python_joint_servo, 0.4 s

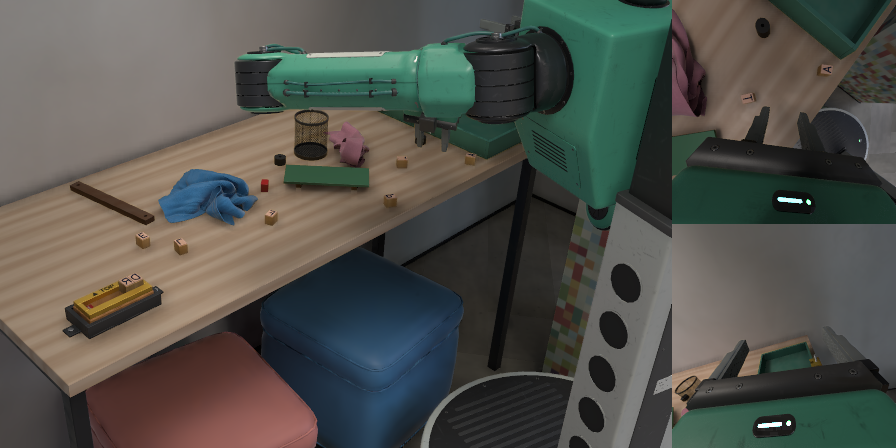R joints 12 -9 8 126 25 -57 162, 635 -205 995, 96 27 -7, 26 -96 -14, 110. L joints 76 42 -97 128 -124 68 44, 459 79 825, 25 -27 -93, -74 -68 0, 42. Torso joints 585. Base. Camera -898 1063 1648, 74 -41 -53, -47 -88 4
right.servo_j([0.201, -0.153, 0.132, 2.199, 0.432, -0.994, 2.819])
right.gripper.move(0.110)
left.servo_j([1.319, 0.726, -1.688, 2.232, -2.159, 1.184, 0.770])
left.gripper.move(0.042)
torso.move(0.585)
base.move(0.000, 0.000, 0.000)

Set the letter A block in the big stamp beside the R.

right.servo_j([0.202, -0.153, 0.132, 2.201, 0.432, -0.996, 2.820])
left.servo_j([1.286, 0.462, -1.673, 2.099, -2.214, 1.266, 0.945])
